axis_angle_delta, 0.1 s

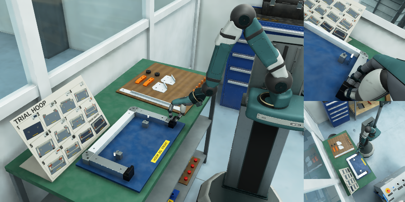R 175 -434 884, 27 -17 -95, -11 -98 14, 6, tips 16 36 124, 21 57 125, 5 57 124. Base. Camera 1287 -137 1746, -78 -29 -55, -36 93 1

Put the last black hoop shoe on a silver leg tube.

position: -0.2 -0.7 -0.1; rotation: -0.72 0.68 -0.16 0.2; gripper: 0.0; thumb: 0.3 3.0 -1.4; index: -0.2 -2.3 -1.1; middle: 0.0 -0.9 -0.5
base: 0.0 0.0 0.0
